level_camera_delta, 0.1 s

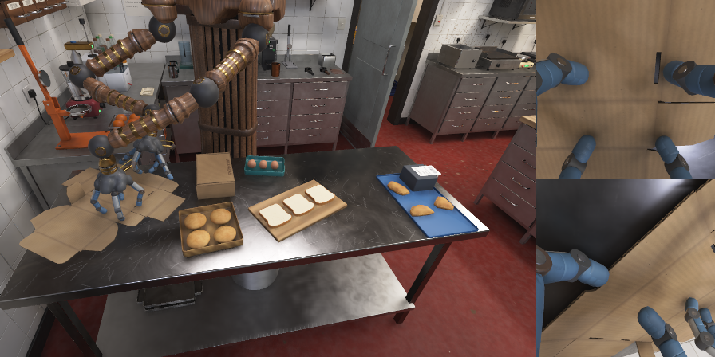R -553 814 1124, -18 89 -42, -34 -45 -83, 49, tips 0 -36 167, 144 0 159, 0 32 163, -146 0 157. L -572 822 894, 0 100 0, 93 1 37, 110, tips 0 65 179, 63 -1 179, 1 -65 179, -66 0 179. Base. Camera 1723, 2 59 81, 100 -4 0

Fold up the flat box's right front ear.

R497490491488501504489t500512494i502500498m500500500r500500500 L502520503500500499501t500500500i512498503m500500500r492500502 B500500500
